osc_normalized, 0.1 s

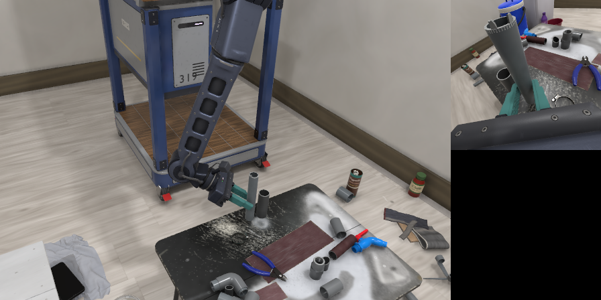R 775 -165 347, 52 69 -50, 80 -61 -1, 25. Camera 1459 -678 1118, -70 43 -57, 50 86 4

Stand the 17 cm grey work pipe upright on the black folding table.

[0.000, 0.000, 0.000, 0.000, -0.006, 0.001, 0.73]
